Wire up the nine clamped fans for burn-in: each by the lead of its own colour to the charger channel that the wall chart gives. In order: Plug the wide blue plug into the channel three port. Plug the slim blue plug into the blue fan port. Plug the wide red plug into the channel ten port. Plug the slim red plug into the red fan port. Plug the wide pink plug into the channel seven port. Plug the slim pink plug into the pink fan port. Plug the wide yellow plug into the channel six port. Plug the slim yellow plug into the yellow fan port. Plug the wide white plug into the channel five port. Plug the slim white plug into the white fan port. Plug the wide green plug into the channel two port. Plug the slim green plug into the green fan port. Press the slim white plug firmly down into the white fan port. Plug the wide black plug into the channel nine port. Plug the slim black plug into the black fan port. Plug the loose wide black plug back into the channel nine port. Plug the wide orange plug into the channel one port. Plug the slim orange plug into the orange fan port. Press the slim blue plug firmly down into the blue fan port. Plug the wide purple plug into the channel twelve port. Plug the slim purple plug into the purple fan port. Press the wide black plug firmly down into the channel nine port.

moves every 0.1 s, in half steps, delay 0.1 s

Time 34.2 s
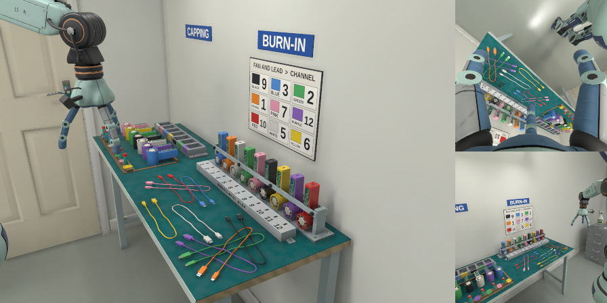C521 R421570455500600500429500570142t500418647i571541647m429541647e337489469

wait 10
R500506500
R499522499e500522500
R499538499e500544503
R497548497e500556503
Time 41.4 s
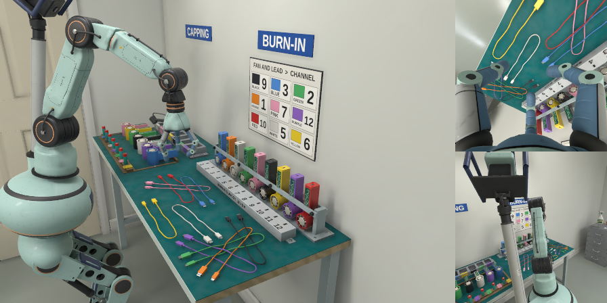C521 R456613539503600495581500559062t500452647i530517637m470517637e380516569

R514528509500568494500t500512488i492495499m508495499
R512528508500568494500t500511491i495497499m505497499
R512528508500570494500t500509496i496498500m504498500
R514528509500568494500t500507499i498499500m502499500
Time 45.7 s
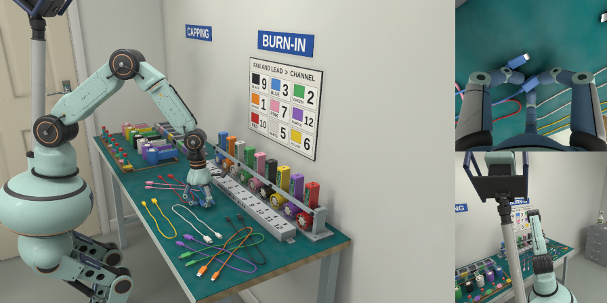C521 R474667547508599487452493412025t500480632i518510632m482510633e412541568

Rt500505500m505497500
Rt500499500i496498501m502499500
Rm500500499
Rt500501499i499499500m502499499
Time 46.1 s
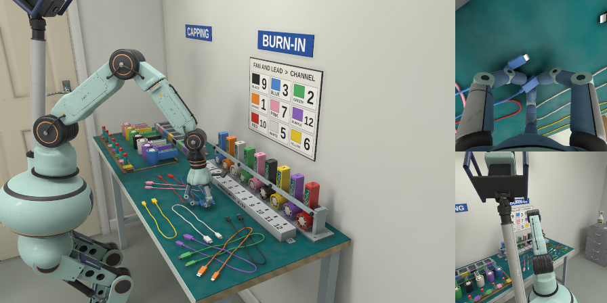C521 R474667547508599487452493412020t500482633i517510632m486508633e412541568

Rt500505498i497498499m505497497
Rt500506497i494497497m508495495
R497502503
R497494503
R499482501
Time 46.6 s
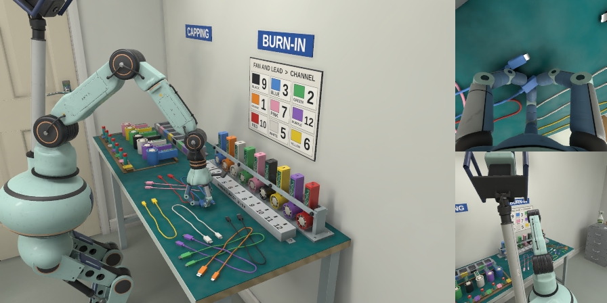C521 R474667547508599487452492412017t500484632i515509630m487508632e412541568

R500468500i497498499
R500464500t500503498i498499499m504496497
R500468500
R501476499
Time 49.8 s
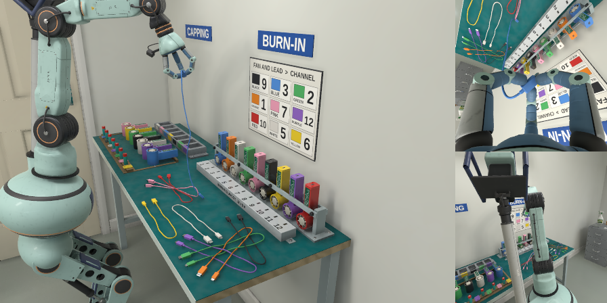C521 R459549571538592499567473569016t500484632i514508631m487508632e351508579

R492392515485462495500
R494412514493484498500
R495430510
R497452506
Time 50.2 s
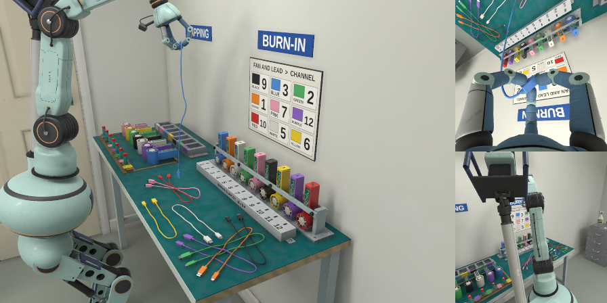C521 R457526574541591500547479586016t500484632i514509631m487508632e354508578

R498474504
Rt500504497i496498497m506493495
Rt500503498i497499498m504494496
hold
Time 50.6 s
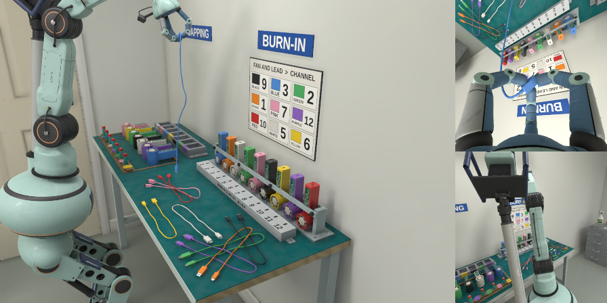C521 R457522575541591500547479586016t500484632i514509631m487508632e357509578

Rt500504498
hold
hold
hold
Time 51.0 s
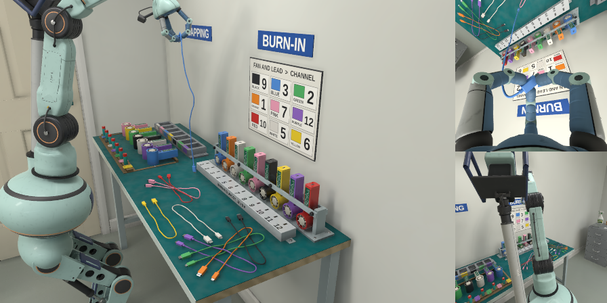C521 R457522575541591500547479586017t500483633i514509631m487507632e357508578

hold
hold
hold
hold
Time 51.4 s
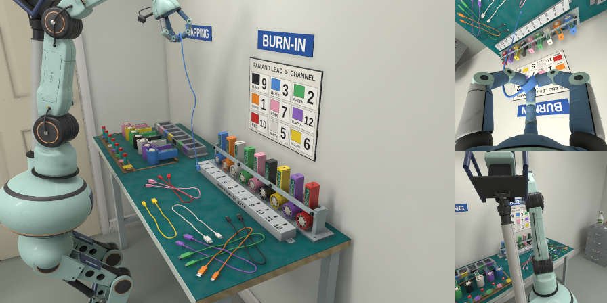C521 R457522575541591500547479586017t500483633i514509631m487507632e357508578

hold
hold
hold
hold
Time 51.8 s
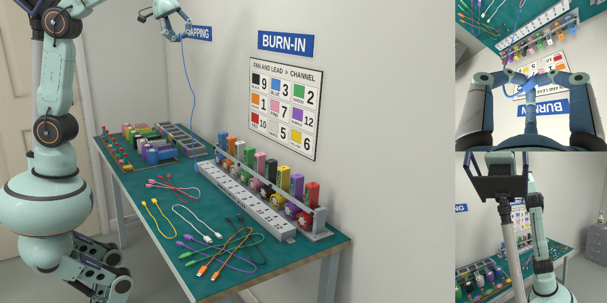C521 R457522575541591500547479586017t500483633i514509631m487507632e357508578

hold
hold
hold
hold
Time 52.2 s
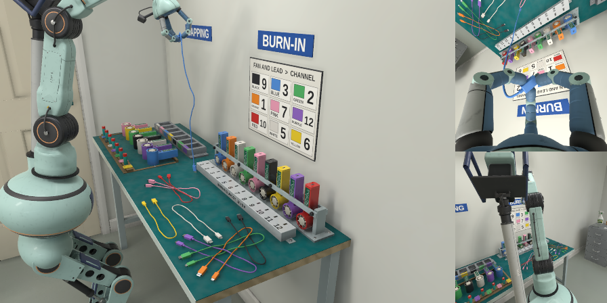C521 R457522575541591500547479586017t500483633i514509631m487507632e357508578

hold
hold
hold
hold
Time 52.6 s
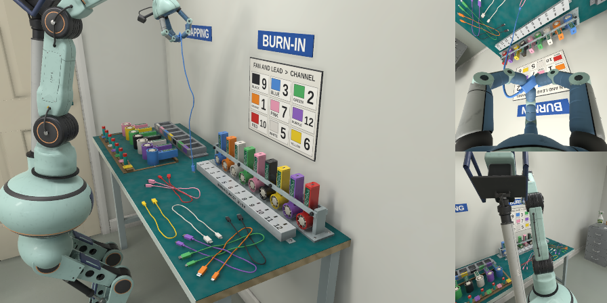C521 R457522575541591500547479586017t500483633i514509631m487507632e357508578

hold
Ri498498498m505496496
hold
hold
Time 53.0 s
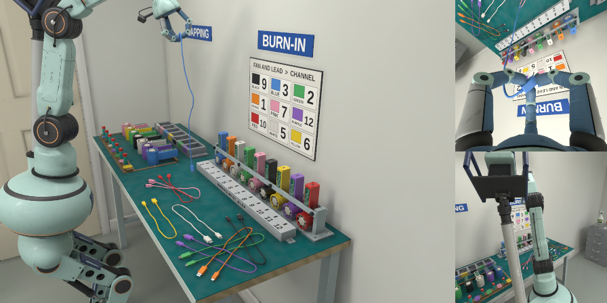C521 R457522575541591500547479586017t500483633i514508631m487507632e357508578

hold
hold
hold
hold
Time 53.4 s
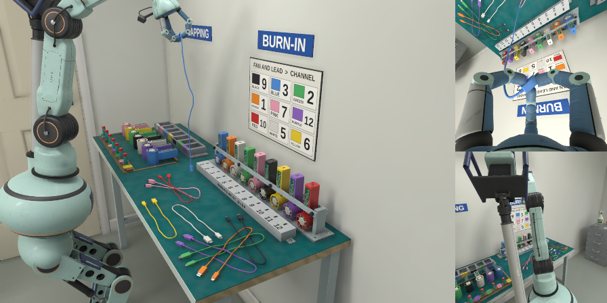C521 R457522575541591500547479586017t500483633i515508631m487507632e357508578

hold
hold
hold
hold
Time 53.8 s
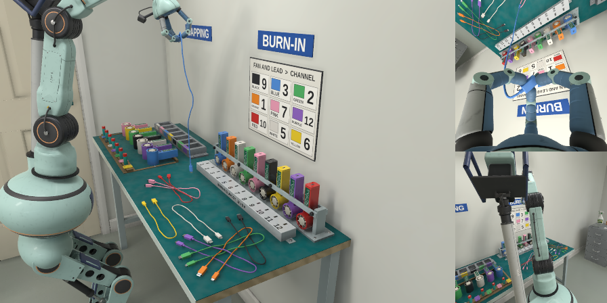C521 R457522575541591500547479586017t500483633i515508631m487507632e357508578

hold
hold
hold
hold
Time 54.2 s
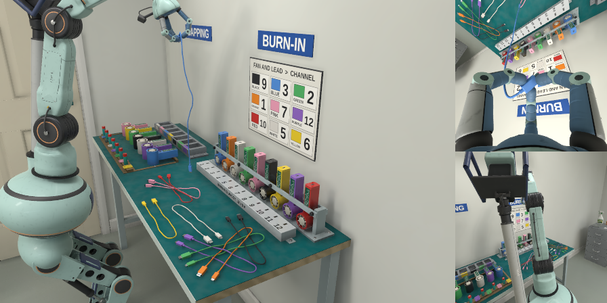C521 R457522575541591500547479586017t500483633i515508631m487507632e357508578

hold
hold
hold
hold
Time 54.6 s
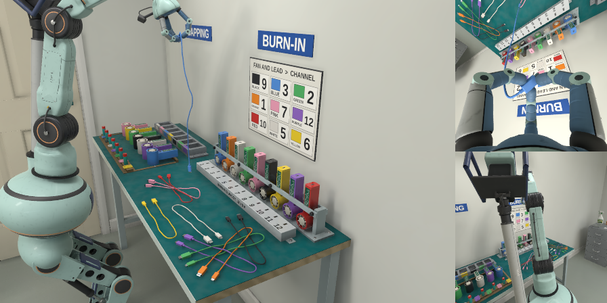C521 R457522575541591500547479586017t500483633i515508631m487507632e357508578

hold
hold
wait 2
R508504482501498501500
R519512461500498503500t500505497i498499499m504495497
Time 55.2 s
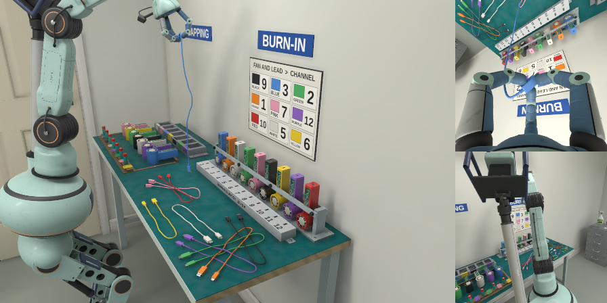C521 R457522575541591500547479586017t500483633i515508631m487507632e357508578

R531520439500500506500
R539524424500500508500
R545528410500500508500
R551530399500500511500
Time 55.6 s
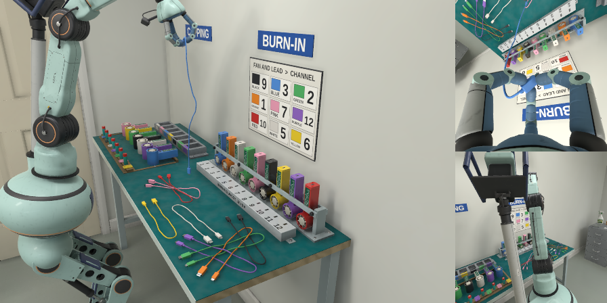C521 R463525563537593501548481586017t500483632i515508631m487507632e365510575

R552534397499500514500m505494496
R552542403498502515500
R544566432498502515500t500506497i497498498
R534592469499500517500i496498497m506493495
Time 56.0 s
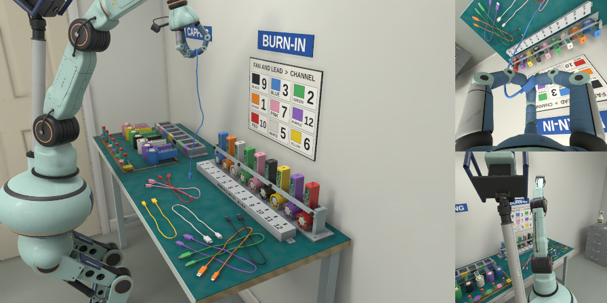C521 R473533542527596500549486586017t500483632i515508631m487507632e386520563

R520604506499500517500t500506496m507493495
R511610530498500515500
R505608541498500515500
R504610543499500514500
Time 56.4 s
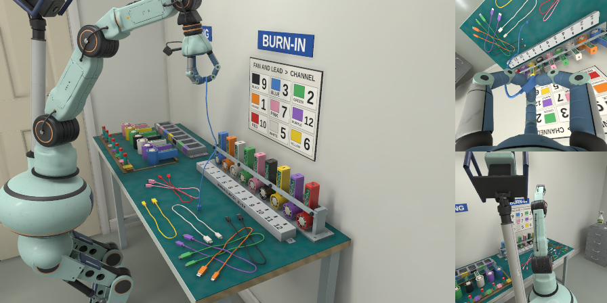C521 R478555540515599500551492586016t500484632i515508631m487507632e390522563

R507610540499500514500
R507608540501500513500
R505610541500500511500
R502610544498500507500
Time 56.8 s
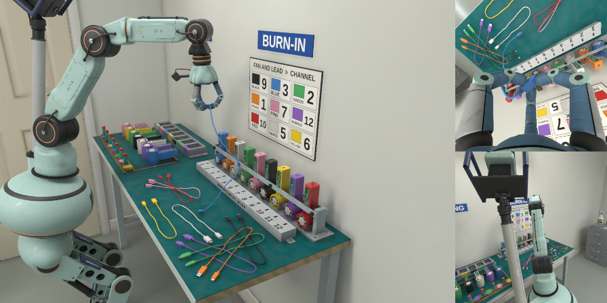C521 R479579549504600500551498586016t500484632i515508631m487507632e392523568

R486606553496500498500
R468604565490500493500
R457600572488500487500
R456602573485500484500
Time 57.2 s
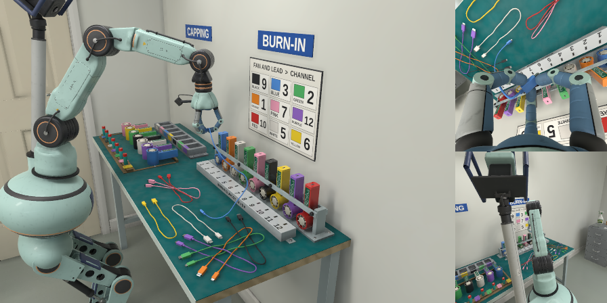C521 R477603560503600496552501586016t500484632i514508631m487507632e390522573

R460602572484500482500
R466600572484500482500
R484596580484500482500
R508590588484500482500
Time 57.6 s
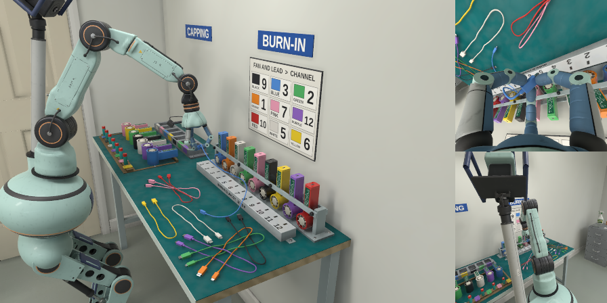C521 R469625576516597484552506585016t500484632i514508631m487507632e385519581

R541576592488500484500
R566562586491500487500
R567558567495500491500
R552558545496500496500
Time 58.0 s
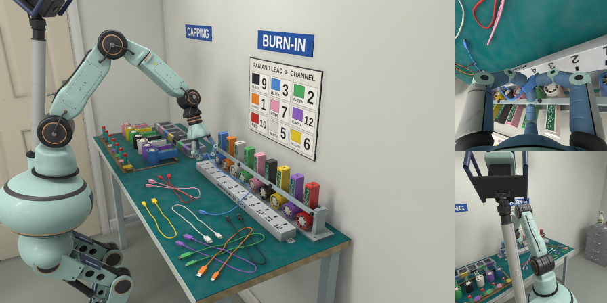C521 R474640593525593475553508585016t500484632i515508631m487507632e396529592

R533552524
R519542512
R510524505t500505498i497499499m506494496
R503508500501500499500t500504498i499499499m504495496
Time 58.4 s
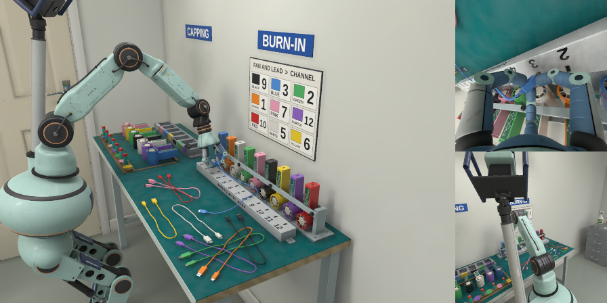C521 R484652602528592472553510584016t500484632i514508631m487507632e405539597

Rm505494496
hold
hold
hold
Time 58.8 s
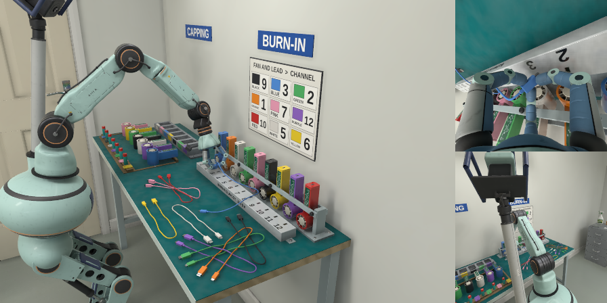C521 R485654602528592473553509584016t500484632i515509631m487508632e405540597

R513506496504502499500
R523512492509502498500
R521514494
R510510496t500504498i499500499
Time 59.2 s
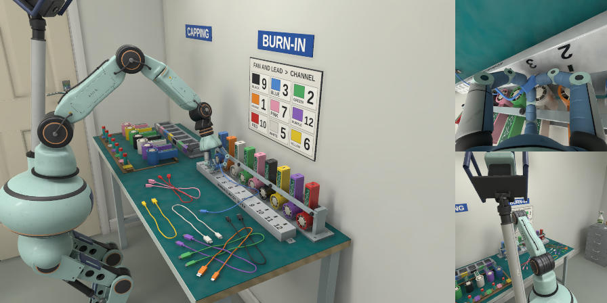C521 R487655601529593475554506584017t500484632i515509631m487508632e407541596

R501508499500500503500
R497504497497500506500i499500500m505495496
R499502501494500511500
R498500507492500515500i498498500
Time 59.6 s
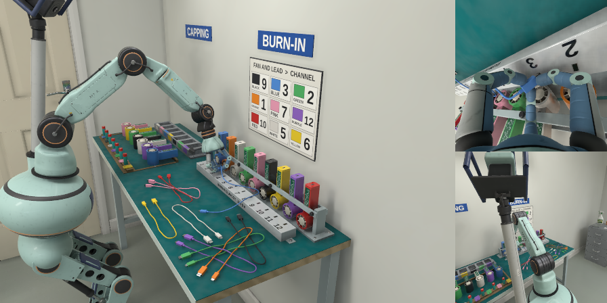C521 R488657600527593475554507584017t500484632i514509630m487507632e408543596

R498498510492500515500t500505498i498498499m507494495
R497496511494500514500i497498498
R497496514497500511500
R495498515498500507500t500505497i498498498
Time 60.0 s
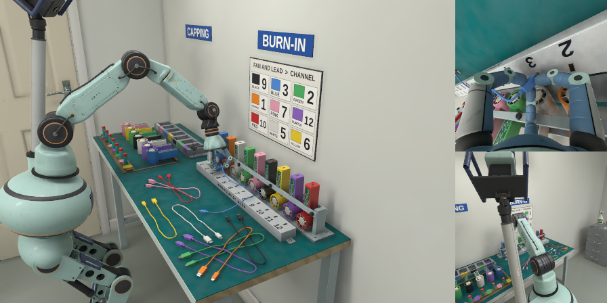C521 R488656601518594471553515583016t500483632i513508631m487507632e411546598

R495498513500500503500i499499499
R494500511501500501500
R495500507
hold
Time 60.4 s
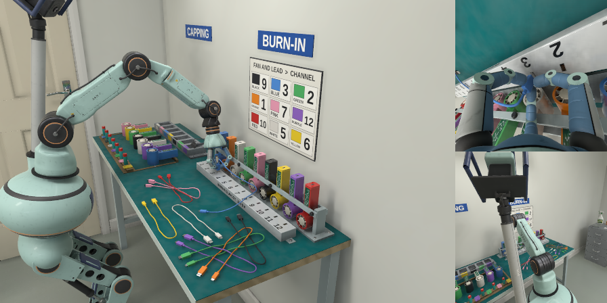C521 R487656604514594470552518583014t500484632i511506629m487508632e411547599

hold
R500502500t500506496i498499499m508493494
Rt500509494i494497496m511490490
R500504500500494500500t500510494i494496496m512489490
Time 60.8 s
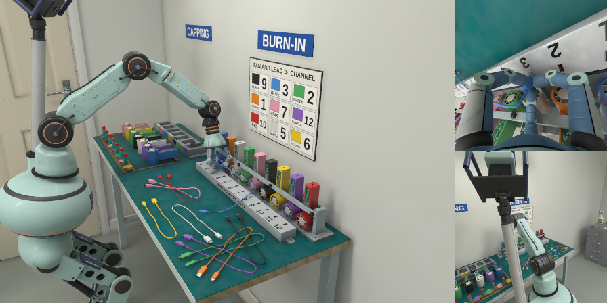C521 R487656605514595471552518583013t500484632i511506629m487508632e411547599

R499506501500490500500
R499506501500496500500i498499499
R497508500501506501500
R497508500501512501500
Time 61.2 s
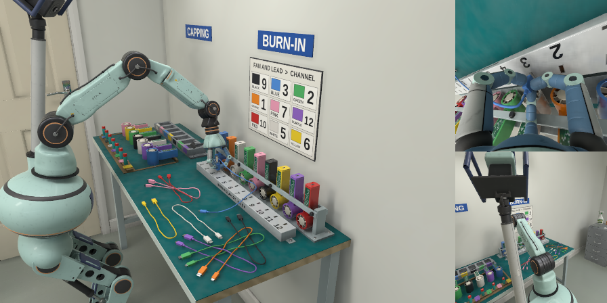C521 R487656605515594471549518585010t500484632i506504626m487508632e411547599

R497510500500514500500
R499512501500504500500
R499512501499494501500
hold
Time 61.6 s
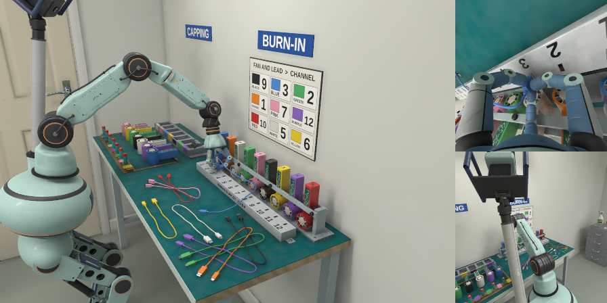C521 R487656605514595470554518582010t500484632i506504626m487508632e411548599

R499508501501498501500
hold
hold
R499510501500496500500t500511494i497498498m514488488
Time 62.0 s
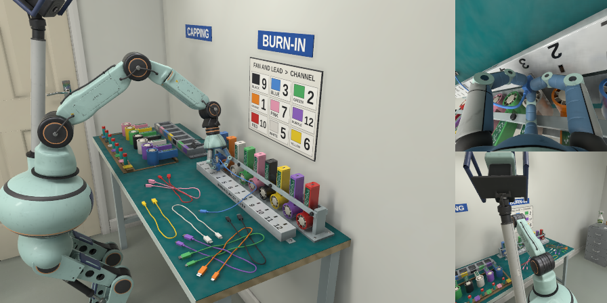C521 R487656605514595471552518583010t500484632i506504626m487508632e411548599

R499512501500492500500t500513491i494496495m518486484
Rt500514491
R497512503m518486483
R497514503500506503500
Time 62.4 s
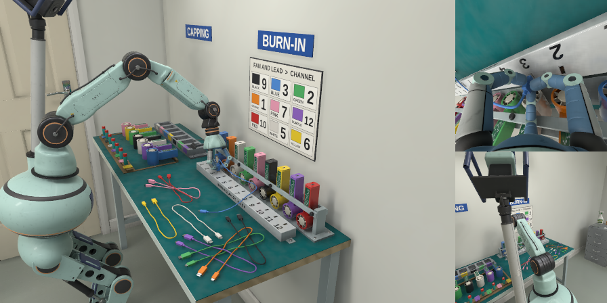C521 R487657604515594471550518585009t500484632i506504625m487507632e411547599

R497514503500512503500
hold
R497514503500498500500
hold
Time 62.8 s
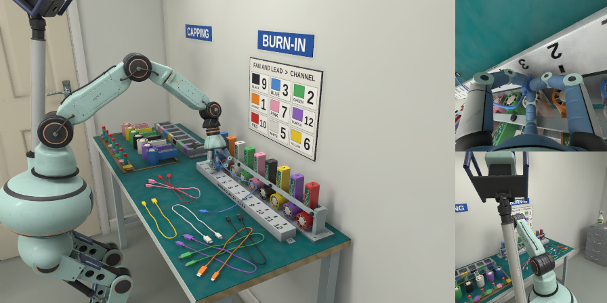C521 R487657604513594470554519582009t500484632i505503625m487507632e412548599

R497512503501498501500t500511494i496498497m514489489
Rt500504498i498499499m505496497
Rt500499500i501500500m499500500
Rt500497500i503502500m498502500
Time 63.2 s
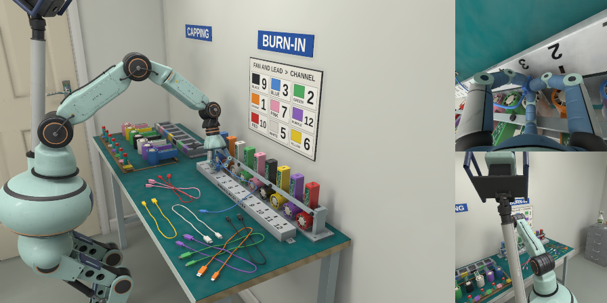C521 R487657604514594470552518583009t500484632i505503625m486507632e411548599

Rt500496500i505503501m497502500
hold
Ri503502501m498501500
Ri505503504
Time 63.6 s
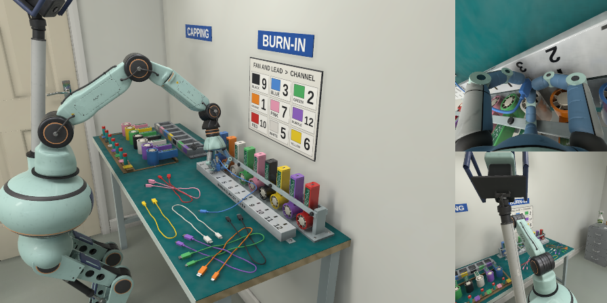C521 R487658605514595471552518583018t500480632i509506625m483509632e412549599

R501498499
R503494497i505502504
R503488494501500501500i504502503
R505476490515500508500
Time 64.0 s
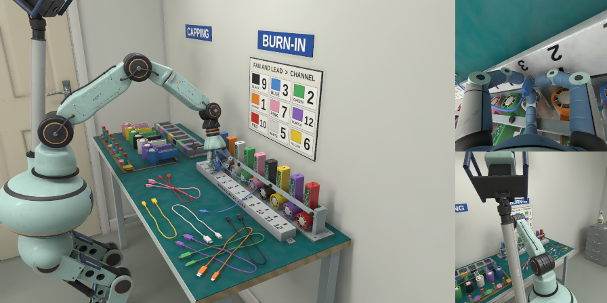C521 R487657604513595471552518583022t500479632i514508629m483510632e412548599

R506468489532502514500t500506500i499500503m504498500
R508466488536502516500
R507474490529500514500t500505501i498499502
R504486496515500508500t500504500i496498500m504498500
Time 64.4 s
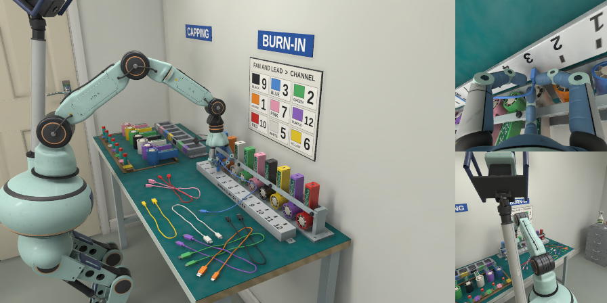C521 R488651602504599491552506585017t500484632i514508632m486508632e412545593

R501496499507500502500t500504500i496497500m504498500
Rt500504500i496497500m504498500
Rt500504500i498499500m504498500
R498502504t500504500i501500500m504498500
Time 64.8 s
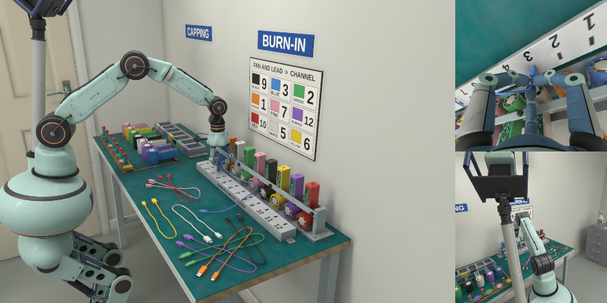C521 R488650602503600496551502586007t500489632i510506633m490506632e412545590

R495502507t500504500m504498500
R495504507t500505500m504497500
R497508506t500505500m504497500
R497512503t500499500m502498500
